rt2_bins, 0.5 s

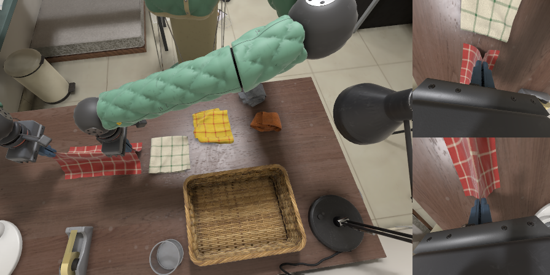R 825 -281 109, 0 0 -100, 98 22 0, 2. L 770 -40 108, 0 0 -100, 97 22 0, 3. Base. Camera 963 258 740, -39 -7 -92, -16 99 -1

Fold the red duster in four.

0 164 138 159 127 128 131 253 161 138 159 128 129 131 246 128 128 128
